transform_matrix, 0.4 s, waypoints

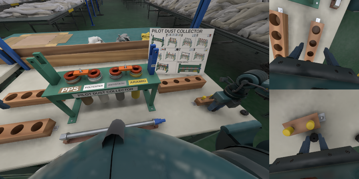R 281 -476 20, 0 0 -100, -6 -100 0, 28. L 316 430 164, 1 0 -100, -100 0 -1, 70. Base. Head -10 48. Camera 107 -13 450, 66 -11 -75, -17 -99 0
right matrix: 0.998 -0.064 0.000 0.281 -0.064 -0.998 0.003 -0.476 0.000 -0.003 -1.000 0.020; gripper: 0.028
left matrix: -0.002 -1.000 0.009 0.316 -1.000 0.002 0.000 0.430 0.000 -0.009 -1.000 0.164; gripper: 0.070
base: 0.000 0.000 0.000
head: -0.167 0.842

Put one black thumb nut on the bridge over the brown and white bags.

right matrix: 0.998 -0.056 0.000 0.281 -0.056 -0.998 0.003 -0.475 0.000 -0.003 -1.000 0.036; gripper: 0.022
left matrix: -0.002 -1.000 0.008 0.316 -1.000 0.002 0.000 0.430 0.000 -0.008 -1.000 0.164
